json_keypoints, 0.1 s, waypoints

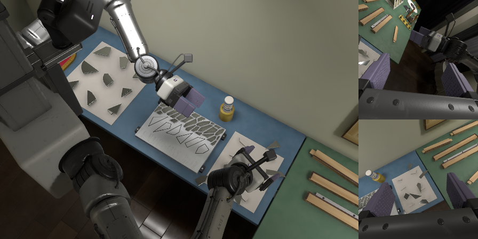R 417 -479 380, 82 -6 -58, -7 -100 0, 94. L 375 -236 448, 22 -95 -22, -70 -31 65, 94. Base. Camera 11 -609 1323, 30 37 -88, 76 -65 -1
{"right": {"points": [318.9, -472.1, 448.7, 420.9, -422.3, 379.7, 412.7, -536.0, 379.6]}, "left": {"points": [348.9, -122.2, 475.0, 335.6, -254.0, 485.2, 415.1, -218.3, 411.6]}, "base": [0.0, 0.0, 0.000]}

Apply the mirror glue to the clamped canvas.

{"right": {"points": [319.6, -472.9, 448.9, 421.8, -422.9, 380.4, 413.2, -536.5, 379.4]}, "left": {"points": [339.1, -114.4, 461.0, 351.4, -246.5, 467.4, 421.5, -194.4, 394.1]}, "base": [-0.2, -0.1, 0.000]}
